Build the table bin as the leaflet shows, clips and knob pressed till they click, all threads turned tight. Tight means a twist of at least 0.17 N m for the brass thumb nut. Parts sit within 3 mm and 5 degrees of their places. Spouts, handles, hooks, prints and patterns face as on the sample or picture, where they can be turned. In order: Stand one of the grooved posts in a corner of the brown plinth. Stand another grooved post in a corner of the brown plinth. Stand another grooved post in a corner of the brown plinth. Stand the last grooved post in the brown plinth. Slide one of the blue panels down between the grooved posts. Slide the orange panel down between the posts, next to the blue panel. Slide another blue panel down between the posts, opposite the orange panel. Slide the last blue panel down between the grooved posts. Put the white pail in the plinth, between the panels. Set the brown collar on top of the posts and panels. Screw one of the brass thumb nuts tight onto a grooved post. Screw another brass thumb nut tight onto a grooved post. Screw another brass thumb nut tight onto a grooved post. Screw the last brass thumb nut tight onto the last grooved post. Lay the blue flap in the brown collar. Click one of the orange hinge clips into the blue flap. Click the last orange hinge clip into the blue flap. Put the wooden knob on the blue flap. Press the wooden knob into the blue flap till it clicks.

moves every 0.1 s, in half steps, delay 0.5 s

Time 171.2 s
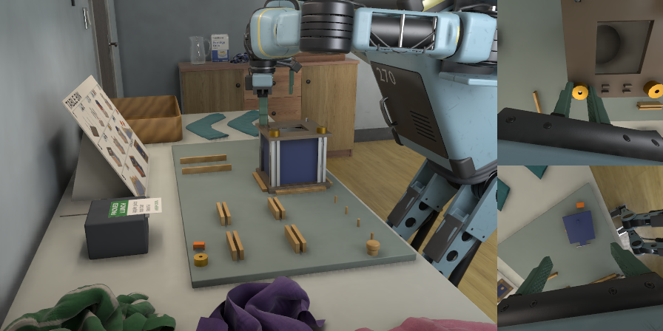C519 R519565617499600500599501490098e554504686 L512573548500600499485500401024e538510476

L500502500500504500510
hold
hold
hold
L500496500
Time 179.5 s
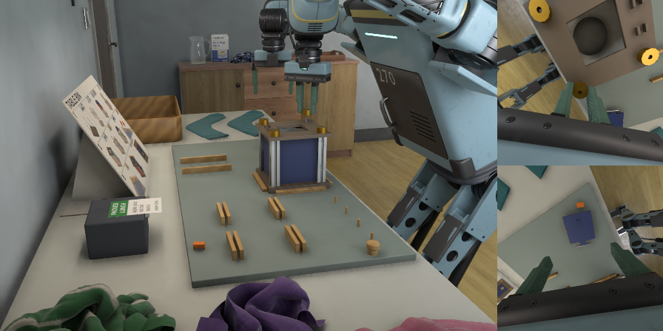C519 R519565616499600500599501490098e554504686 L540568554500600500411500546024e546480484

L500508500498484498500
L502510500500486498500
L500514498
L500514498
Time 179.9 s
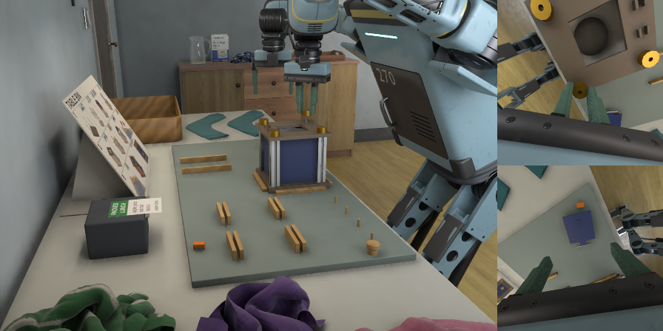C519 R519565617499600500599501490098e554504686 L540568553500600500409500542024e546480484

L500510500
hold
hold
L500502500500548500500
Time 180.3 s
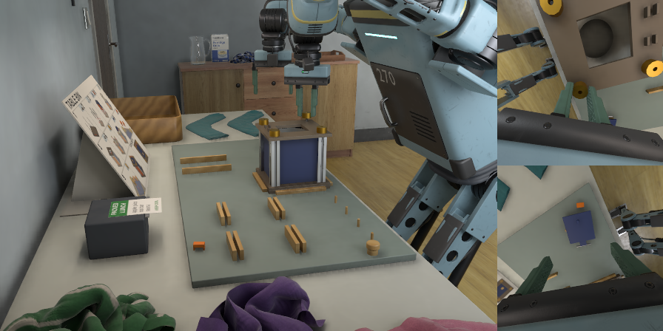C519 R519565617499600500599501490098e554504686 L540570553501600499405501531024e546480485

L500502500500598500500e489524489
L500502500500618500500
L500502500500620500500
L498502500500618500500e491526489
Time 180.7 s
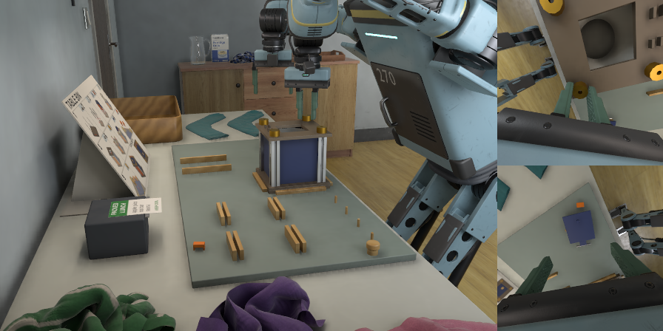C519 R520565616499600500599501490098e554504686 L540572553501600499405501530024e545481485

L498502500500618500500
L498502500500620500500
L500502500500620500500e492524495
L500502500500618500500
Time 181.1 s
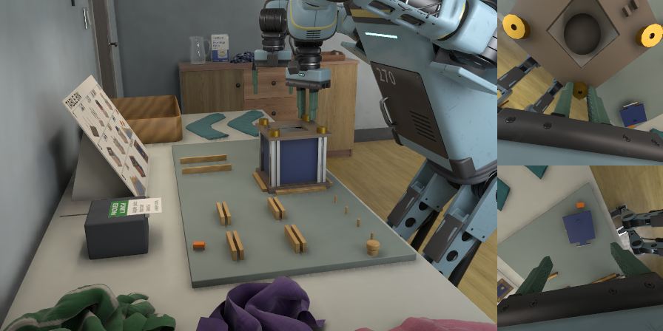C519 R519565617499600500599501490098e554504686 L540572553500600499437501577024e544485483

L500502500500618498500
L500502500500618498500e494522496
L500502500500618498500
L500502500500618498500
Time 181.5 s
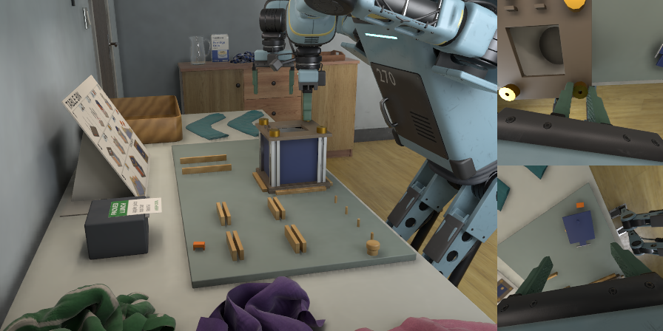C519 R520565617499600500599501490098e554504686 L540572553500600499520501598024e542491481

L500502500500618498500e496518500
L500502500500618498500
L500502500500620498500
L500502500500620498500e496518498
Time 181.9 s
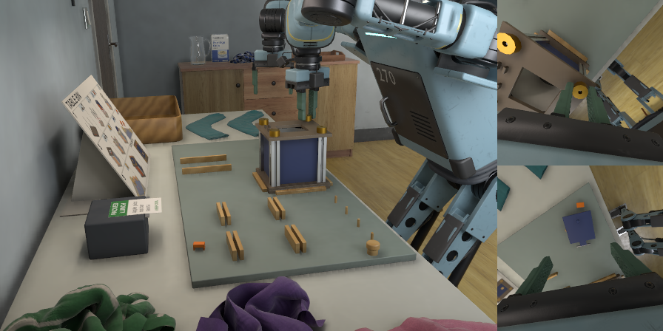C519 R519565616499600500599501490098e554504686 L540572553500600499589500546024e540496479

L500502500500618498500
L500502500498618498500e498512502
L500502500498618498500
L500502500498618498500e498512502
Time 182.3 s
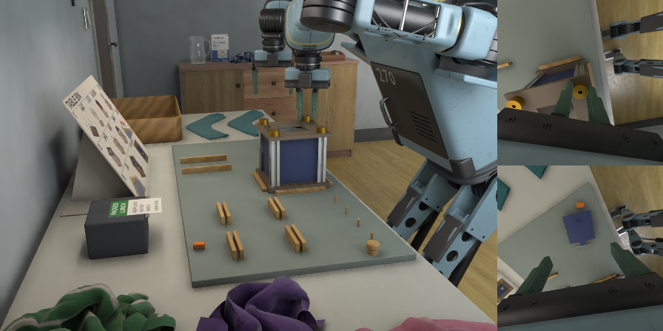C519 R520565617499600500599501490098e554504686 L540572553500600500592500460024e540500478

L500502500498618500500
L500502500498618500500e498512502
L500502498498620500500
L500504498498620500500e498510500
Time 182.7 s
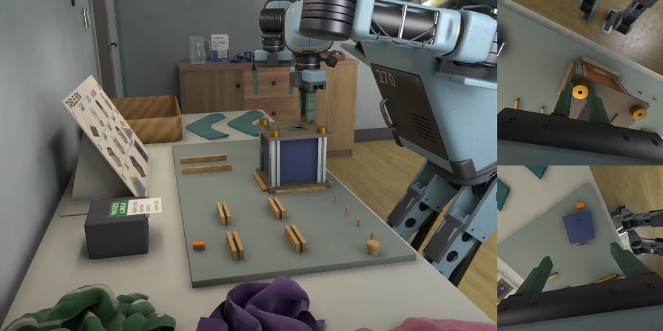C519 R520565617499600500599501490098e554504686 L540572553500600500527500404024e539503477

L500504498498610500500
L500504498498568500500
L500502498498524500500
hold
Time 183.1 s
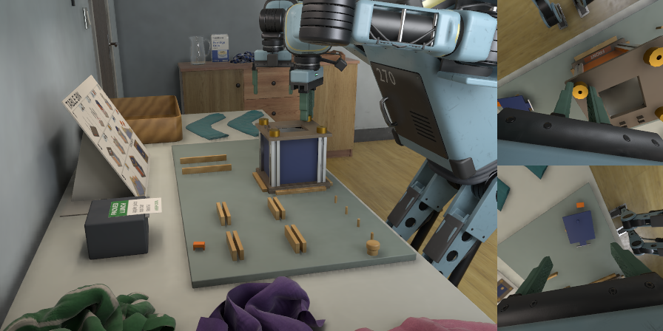C519 R519565617499600500599501490098e554504686 L540572553500600500442500418024e539506477

L500502498498500500500
hold
L500504498498500500510
L500504498498498500509
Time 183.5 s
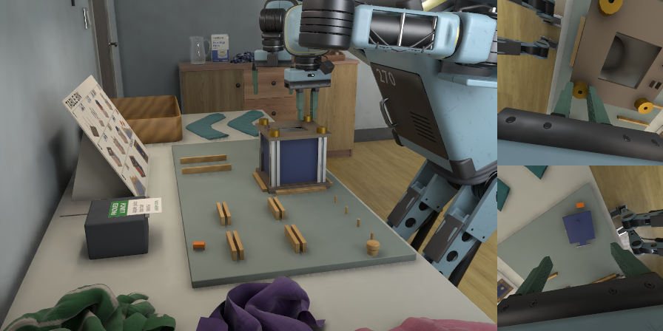C519 R520565617499600500599501490098e554504686 L540572553500600500402500479024e538508477

hold
L500498500500500500500
L500498500500492500500
L500498502500450500500e502486502
L500500502500406500500
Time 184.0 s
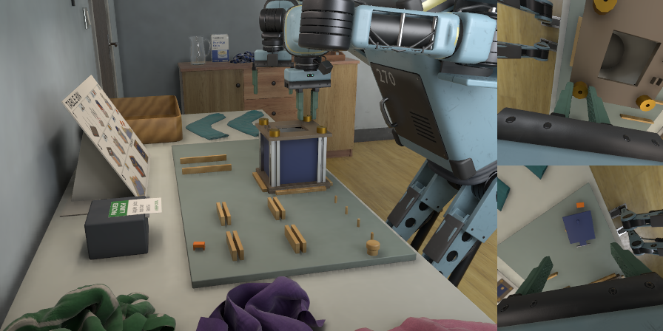C519 R519565617499600500599501490098e554504686 L540572553500600500402500481028e538508477

L500500502500386502500
L500502500500382500500e502488504
L500498500500382500500
L500498500500382500500
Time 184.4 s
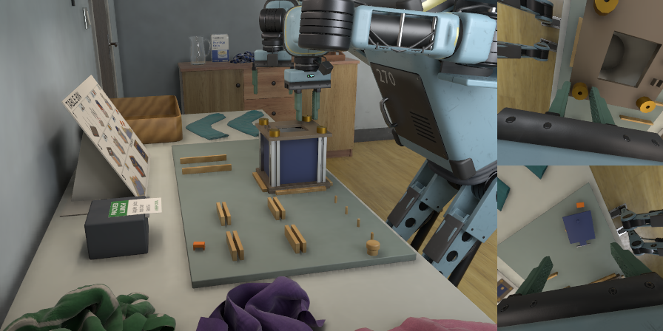C519 R519565617499600500599501490098e554504686 L540572553501600499402500478033e538509477

L500500500500380500500
L500500500500380500500e502486502
L500500500498382500500
L500500500498382500500e503480506
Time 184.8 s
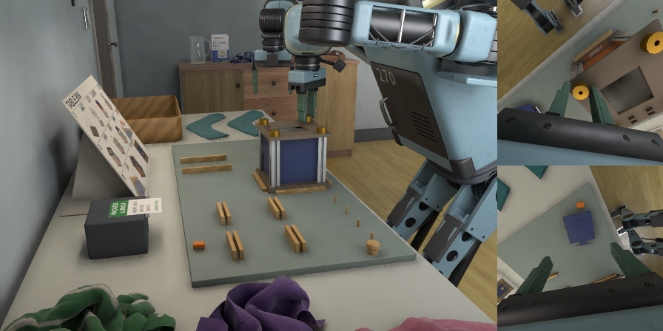C519 R519565617499600500599501490098e554504686 L540572554500600499446500416033e539506478

Re500500500 L500500500500382502500
L500500500500382502500
L500502500500382500500e502488500
L498498500500382500500
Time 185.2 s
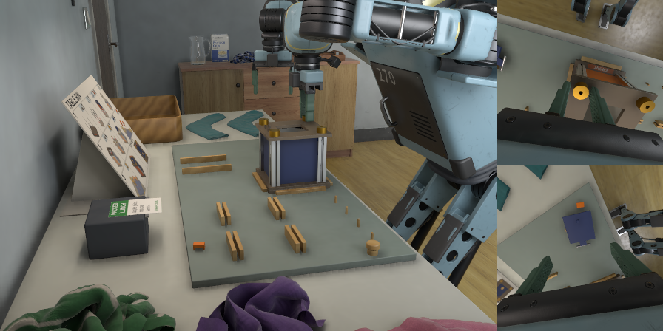C519 R519565616499600500599501490098e554504686 L540572553500600500532500405033e539503478

L500500500500380500500e504480504
L500500500500380500500
L500500500500382500500e505478506
L500500500500382500500
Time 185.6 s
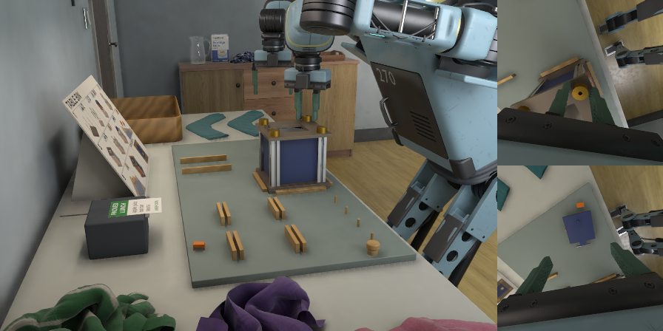C519 R520565617499600500599501490098e554504686 L540573553500600499594500465033e539500479

L500500500500382500500
L500500500500382500500e507474507
L500500500500382500500
L500498502500382502500
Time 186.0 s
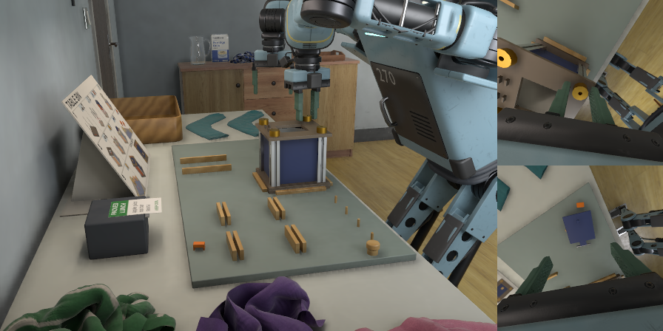C519 R519565617499600500599501490098e554504686 L540572553500600499586500551033e540496480

L502500500500380500500e509474511
L500500500500380500500
L500500500500382500500
L500500500500390502500e511472513
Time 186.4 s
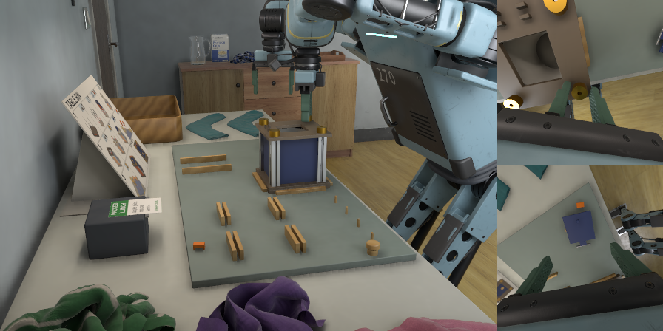C519 R519565616499600500599501490098e554504686 L540572553501600499514501599033e541491481

L500500500500432502500
L500500500502476500483
L500500500
L500500500500500500500
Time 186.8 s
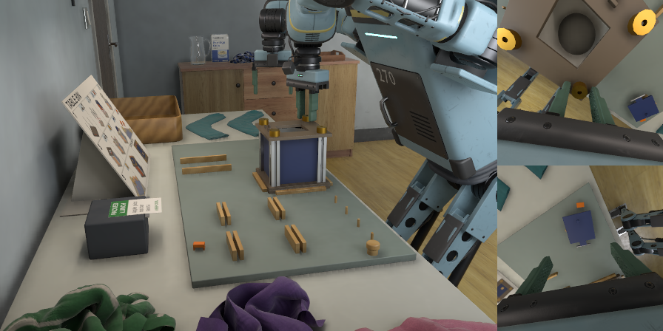C519 R519565617499600500599501490098e554504686 L540572553501600499432501573033e543486483

L498500500
L498500500500508500500
L498500500500550500500
L498500500500594500500e491524491
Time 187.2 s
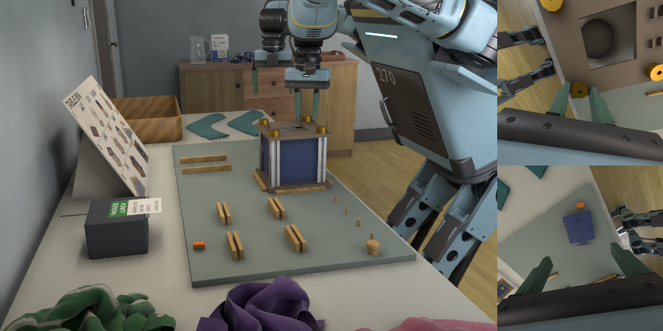C519 R520565617499600500599501490098e554504686 L540572554500600499404500529026e545482485

L498500500500614500500
L498500500500620500500e491526489
L498500500500620500500
L496500500500620500500e491528489
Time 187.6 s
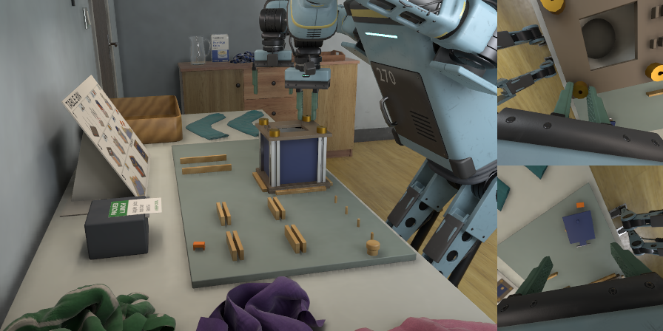C519 R520565617499600500599501490098e554504686 L540572553500600500405501531024e545482485

L496500502500620500500
L496500502500620500500e494520498
L496500502500620500500
L498500502500620500500
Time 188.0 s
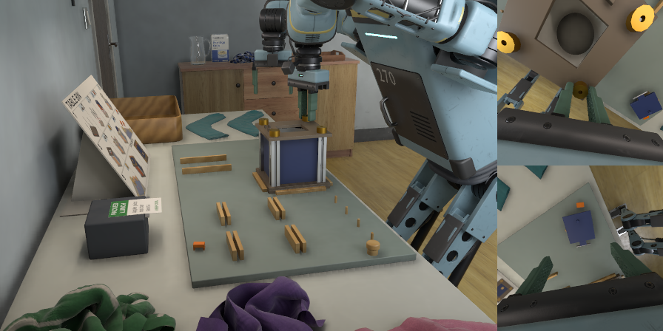C519 R519565616499600500599501490098e554504686 L541572553500600499454501589024e543488482

L498500504500620500500e494520498
L498500504500620500500
L498500504500620500500e496516498
L498500504500620500500
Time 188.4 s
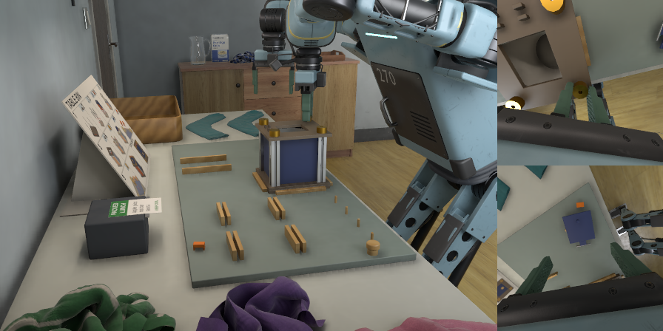C519 R520565616499600500599501490098e554504686 L541572553500600500540500592024e541493480

L500500504500620500500e496518498
L500500504500620500500
L500500504500620500500e498510502
L502500504500620500500
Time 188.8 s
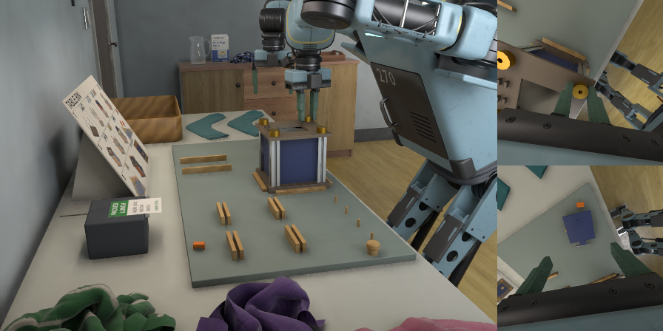C519 R519565616499600500599501490098e554504686 L540572553500600500596500527024e540498479

L502500502500622500500
L502500502500622500500e498512500
L502500502500620500500
L502502500500620500500
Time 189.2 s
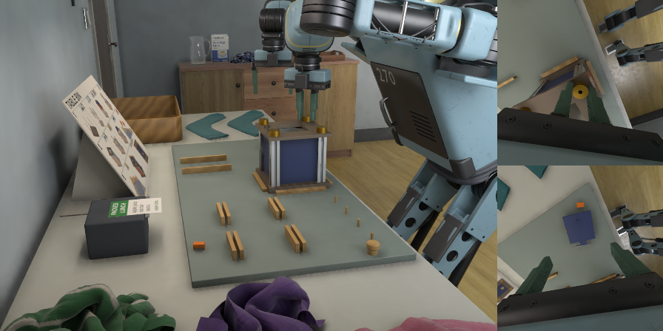C519 R519565616499600500599501490098e554504686 L540572553500600500581500442024e539502478

L502502500500618500500e498512498
L502502500498618500500
L502502500498620500500e498510500
L502502498500610500500
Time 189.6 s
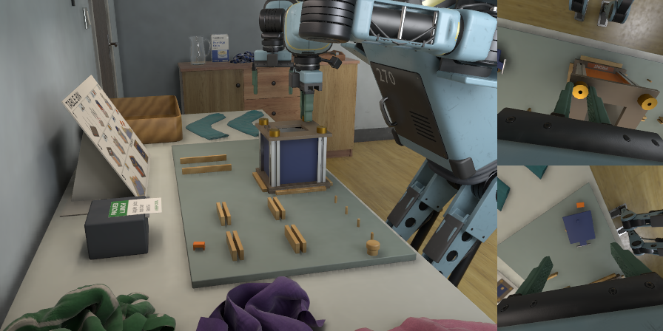C519 R519565617499600500599501490098e554504686 L540572553500600500505500400024e539504477

L500502498500570500500
hold
hold
hold
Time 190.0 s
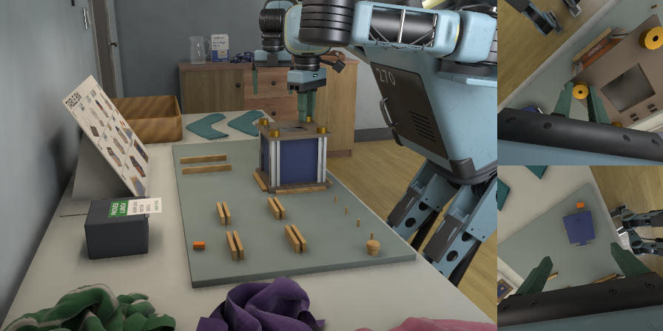C519 R519565617499600500599501490098e554504686 L540572554500600500426500433024e538507477

L500502498498500500510
L500502498498500500509
hold
L500500500500498500500
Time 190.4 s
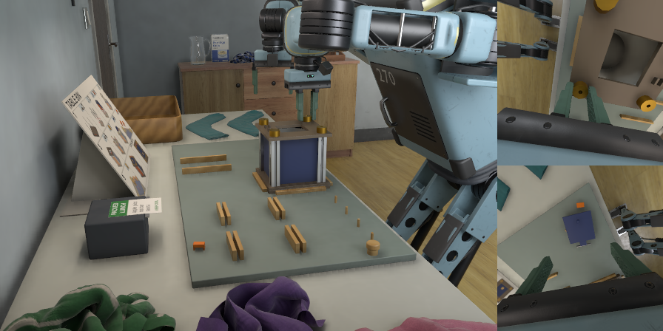C519 R519565617499600500599501490098e554504686 L540572554500600500402500481024e538509477

L500498500500472500500e502488502
L500498500500426500500
L500500500500394500500
L500502500500382500500e500494498
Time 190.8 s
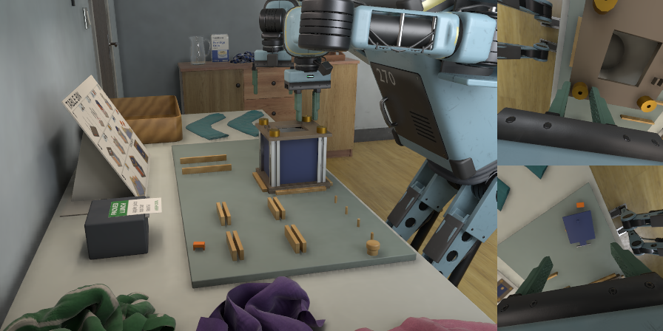C519 R519565616499600500599501490098e554504686 L540573553500600499402500481033e538509477

L500500500500380502500
L500500500500382502500e502486502
L500498502500382500500
L500500500500382500500e502486502
